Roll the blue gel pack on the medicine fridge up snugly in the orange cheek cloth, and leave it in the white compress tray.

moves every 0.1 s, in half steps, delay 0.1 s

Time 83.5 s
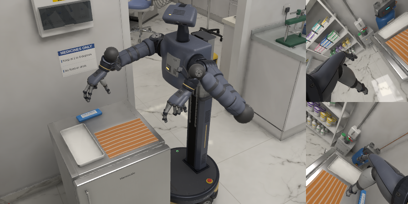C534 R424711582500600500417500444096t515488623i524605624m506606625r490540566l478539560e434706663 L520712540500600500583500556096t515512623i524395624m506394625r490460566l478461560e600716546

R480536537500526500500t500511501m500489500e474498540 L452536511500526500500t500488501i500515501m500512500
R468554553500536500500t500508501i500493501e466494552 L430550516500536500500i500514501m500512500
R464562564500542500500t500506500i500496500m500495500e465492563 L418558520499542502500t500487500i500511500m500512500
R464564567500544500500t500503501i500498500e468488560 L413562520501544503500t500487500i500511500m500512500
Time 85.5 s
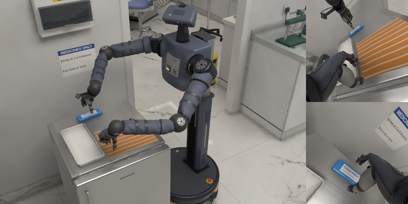C534 R390775647498600502440497580081t515499624i524594626m506595625r490540566l479539559e419707701 L435774560499600503560503420044t515483625i524424625m506424626r490460566l479461560e525737556

R499506506 L491508499499504502500
R503498499
hold
hold
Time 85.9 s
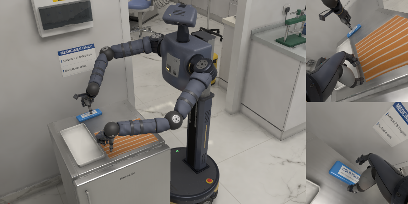C534 R389776648498600502444497583081t515499624i524594626m506595625r490540566l479539559e420709702 L433776560498600503556503417044t515483625i524424625m506424626r490460566l479461560e519735559

hold
R497500501
hold
hold
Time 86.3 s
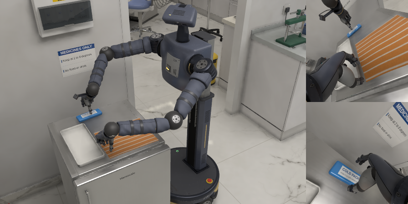C534 R389776649498600502444497583081t515499624i524594626m506595625r490540566l479539559e420709702 L433776560498600503556503417044t515483625i524424625m506424626r490460566l479461560e519735559

hold
hold
R502518501500502500500 L501508503
R505536503500504500500 L500514504498500499500
R505546503e505520491 L500516504
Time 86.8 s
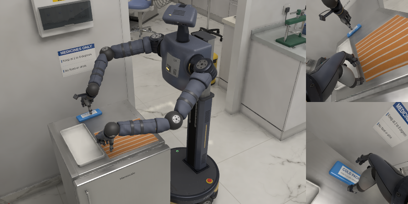C534 R389777649498600502444497583081t515499624i524594626m506595625r490540566l479539559e420710702 L433776560498600503556503417044t515483625i524424625m506424626r490460566l479461560e519735559

R502544501t500505500i500497500m500496500e504516489 L500514504
R500534500t500513500i500489500m500488500 L500514504
R502522501t500513500i500489500 L498512503
R500508500t500512500i500489500m500488500 L498508503
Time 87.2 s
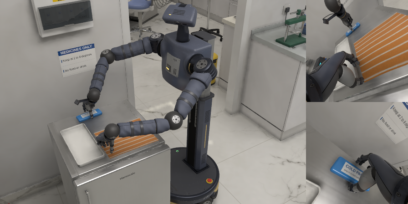C534 R389787649498600502446497584072t515503624i524591626m506591625r490540566l479539559e421714700 L433780561499600502556502417044t515483625i524424625m506424626r490460566l479461560e519736560

Rt500501500i500502500m500501500 L501508503
Rt500505500i500501500m500499500r500500499l500500499 L501510503498500499500
Rt501512500i500498500m500497499r500500497l500500497 L499510502
Rt501516499i499493500m500493499 L499510502
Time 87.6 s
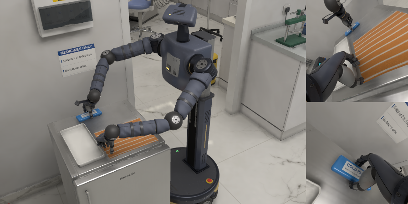C534 R389788649498600502446497584060t515510624i524585626m506585626r490540566l479539559e421714700 L433782561499600502556502417044t515483625i524424625m506424626r490460566l479461560e519737561

Rr500500497 L501510503
Rt501516498i499490499m500489498r500500497l501501498 L501510503
R500496500l501501498 L501512503
R500480500t500516498i500490499m500489498r500500497l501501498 L499514502
